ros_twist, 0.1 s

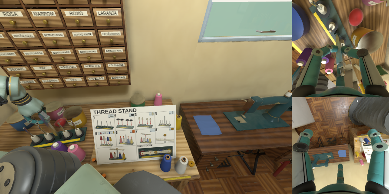R 336 -336 1405, 0 0 -100, 0 100 0, 142, tips 0 -82 147, 71 41 147, -71 41 147. L 129 730 1026, 8 5 -100, 67 74 9, 9, tips 0 10 145, 12 -8 146, -11 -7 146. Base. Camera 92 50 1537, 63 43 -65, 57 -82 0

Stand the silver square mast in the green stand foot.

right_twist: {linear: {x: 0.000, y: 0.000, z: 0.000}, angular: {x: 0.00, y: 0.00, z: 0.00}}
right_gripper: {position: 0.142}
right_thumb: {thumb_x: 0.000, thumb_y: 0.000, thumb_z: 0.000}
right_index: {index_x: 0.000, index_y: 0.000, index_z: 0.000}
right_middle: {middle_x: 0.000, middle_y: 0.000, middle_z: 0.000}
left_twist: {linear: {x: 0.005, y: -0.002, z: -0.024}, angular: {x: 0.00, y: 0.00, z: 0.00}}
left_gripper: {position: 0.000}
left_thumb: {thumb_x: 0.000, thumb_y: 0.000, thumb_z: 0.000}
left_index: {index_x: 0.000, index_y: 0.000, index_z: 0.000}
left_middle: {middle_x: 0.000, middle_y: 0.000, middle_z: 0.000}
cmd_vel: {linear: {x: 0.000, y: 0.000}, angular: {z: 0.00}}
